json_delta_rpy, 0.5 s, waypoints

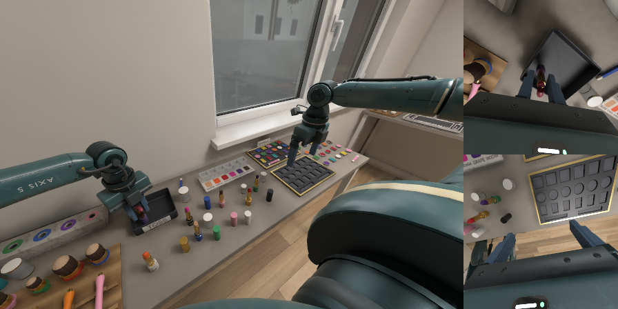R 332 -486 157, 0 0 -100, 0 -100 0, 110. L 495 33 56, 0 -1 -100, 37 -93 1, 27. Base. Camera 103 -48 470, 69 -45 -57, -54 -84 0

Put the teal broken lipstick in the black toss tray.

{"right": {"position": {"x": 0.0, "y": -0.1, "z": 0.1}}, "left": {"position": {"x": 0.0, "y": 0.0, "z": 25.0}, "rotation": {"roll": 0.2, "pitch": -0.2, "yaw": -0.9}, "grip": 0.27}, "base": {"forward": -0.3, "left": 0.0, "turn_left": 0.0}}
